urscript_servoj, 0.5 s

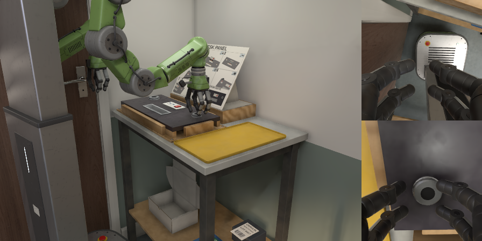R joints 6 -12 38 88 119 149 36, 444 -238 84, 0 0 -100, 24 97 0, 36, tips 18 -26 147, 18 26 147, -18 26 146, -18 -26 147. L joints -7 -65 61 120 67 -156 164, 242 178 154, 0 0 -100, 0 -100 0, 16, tips 18 16 146, 18 -16 147, -18 -16 147, -18 16 147. Torso joints 801. Base. Camera -514 -1011 448, 70 64 -32, 67 -74 -1
servoj([0.1105, -0.2089, 0.6574, 1.5321, 2.0715, 2.6070, 0.6360]) # right
rq_move(182) # right
set_thumb([0.018, -0.026, 0.147]) # right
set_index([0.018, 0.026, 0.147]) # right
set_middle([-0.018, 0.026, 0.146]) # right
set_ring([-0.018, -0.026, 0.147]) # right
servoj([-0.1225, -1.1364, 1.0634, 2.0921, 1.1641, -2.7182, 2.8572]) # left
rq_move(222) # left
set_thumb([0.018, 0.016, 0.146]) # left
set_index([0.018, -0.016, 0.147]) # left
set_middle([-0.018, -0.016, 0.147]) # left
set_ring([-0.018, 0.016, 0.147]) # left
set_torso([0.801])
set_base([0.000, 0.000, 0.0000])

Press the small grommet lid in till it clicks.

servoj([0.1578, -0.2035, 0.6203, 1.5397, 2.1117, 2.5581, 0.6287]) # right
set_thumb([0.018, -0.027, 0.147]) # right
set_middle([-0.018, 0.026, 0.147]) # right
set_ring([-0.018, -0.027, 0.147]) # right
servoj([-0.1240, -1.1360, 1.0657, 2.0894, 1.1645, -2.7188, 2.8593]) # left
rq_move(221) # left
set_ring([-0.018, 0.017, 0.147]) # left
set_base([0.000, 0.000, 0.0001])
